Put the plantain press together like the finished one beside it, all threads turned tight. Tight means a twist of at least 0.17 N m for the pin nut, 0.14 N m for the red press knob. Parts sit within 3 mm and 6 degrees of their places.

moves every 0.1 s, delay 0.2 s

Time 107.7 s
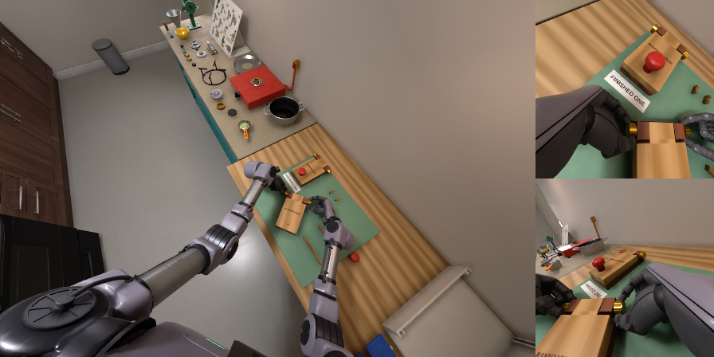C563 R553702319432565533553513584009t514530624i522563625m505544571r489540563l473538557e538647215 L523703333559563449480450416009t514471624i522438625m505456571r489460563l473462557e462644257

R503501504456500517500t503515496i499488497m500500497r500500497l500500498 L498501496539499483500t502485496i499516494m500500497r500500497l500500498
R502501503464500514500t503517495i499487496m500500497r500501497l500500498 L498501497529499487500t502483495i499518493m500500497l500499498
R501501501475500510500t504519494i499486495m500500497l500501498 L498501498518499492500m500500497r500499497l500499498
Rt503516495i499489496m500500497r500501497l500501498 L499501500508499496500m500500497l500499498
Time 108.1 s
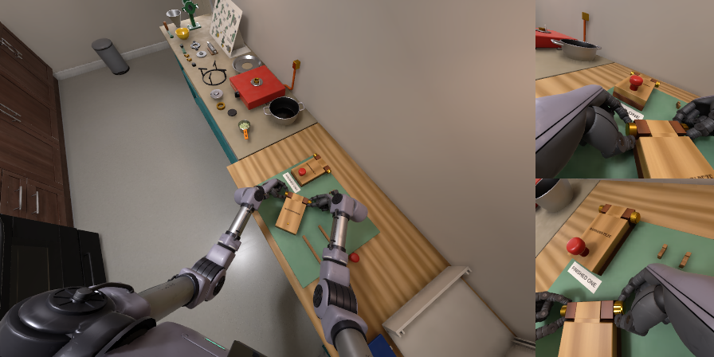C563 R553703319416554496542571557008t514530624i522562625m505544568r489541560l473538555e550634239 L523702332575565487474510404008t514471624i522438625m505456567r489460560l473462554e453650242

R501500499t504517495i499487495m500500497r500501498l500501498 Li499517493r500499498l500499498
Rt503514496i499489496m500501498l500501498 Lt502490497i499511496m500499498r500499498l500499498
R501500500500499500500t503512497i499490497r500501499 Lt501492498i499508497
R501500500501499499500t501506499i499495499 L499500500499500500500t501496499i500504499r500499500
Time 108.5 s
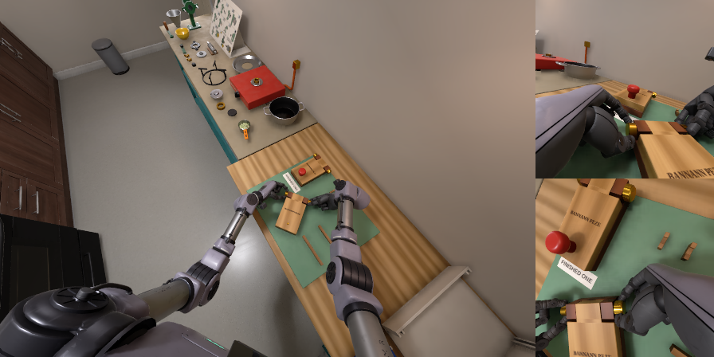C563 R553702319412547488537581546008t514531624i522562625m505544564r488542556l473539552e553629245 L523702332579561495476523406008t514471624i522439625m505456564r488459557l472461552e452650242

R501500499503500498500t499500500i500499500m500499501r500499500l500499501 L499500500497500501500t500499500i500501500m500501501r500501501l500501501
R500500498511500495500t499500500i500501500r500499501 L500500500491501504500t499500500i500499500
R500499498522500491500t500500499 L501500501484501507500t500501500
R498499496533500487500t500500499 L502499502474500511500t500501500
